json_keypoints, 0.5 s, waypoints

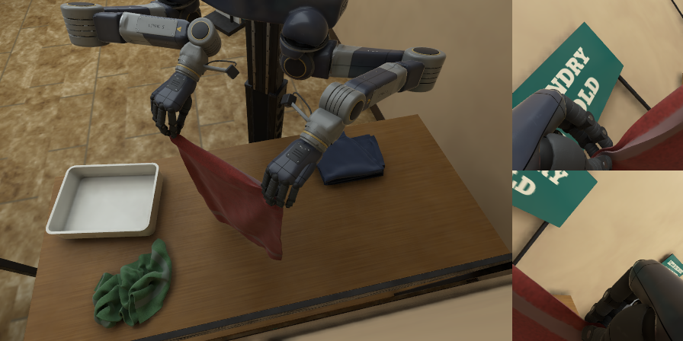R 453 33 542, 42 -6 -91, 91 2 42, 1, tips 15 36 125, 19 52 126, 3 53 125, -13 47 121, -28 49 109. L 492 328 540, 42 -5 -91, -87 27 -41, 2, tips 14 -37 124, 23 -54 126, 4 -54 126, -13 -47 122, -28 -49 109. Base. Camera 726 426 1079, -44 -25 -86, -48 88 -1
{"right": {"points": [402.5, 39.6, 650.6, 443.5, 32.7, 537.6, 462.5, 33.1, 546.4], "thumb": [15.4, 36.2, 124.9], "index": [18.5, 51.5, 125.8], "middle": [3.4, 52.6, 125.4], "ring": [-12.6, 46.8, 121.4], "little": [-27.5, 48.9, 109.4]}, "left": {"points": [441.8, 334.9, 648.7, 482.1, 331.4, 535.2, 501.1, 325.6, 544.2], "thumb": [13.8, -36.8, 124.1], "index": [23.1, -53.5, 125.7], "middle": [4.1, -53.8, 126.3], "ring": [-12.8, -47.0, 122.1], "little": [-28.0, -49.2, 109.4]}, "base": [0.0, 0.0, 0.000]}

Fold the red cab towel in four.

{"right": {"points": [402.3, 39.6, 650.8, 443.8, 32.7, 538.0, 461.9, 33.0, 546.4], "thumb": [17.4, 61.9, 114.5], "index": [19.5, 37.0, 120.1], "middle": [4.2, 45.7, 121.9], "ring": [-12.5, 47.7, 121.6], "little": [-27.6, 49.2, 109.4]}, "left": {"points": [441.5, 334.9, 649.0, 482.7, 331.1, 535.9, 500.1, 325.8, 544.2], "thumb": [17.3, -59.7, 114.9], "index": [20.3, -39.8, 119.7], "middle": [4.5, -45.0, 121.9], "ring": [-12.8, -47.2, 122.0], "little": [-27.9, -50.0, 109.4]}, "base": [0.0, 0.1, 0.000]}
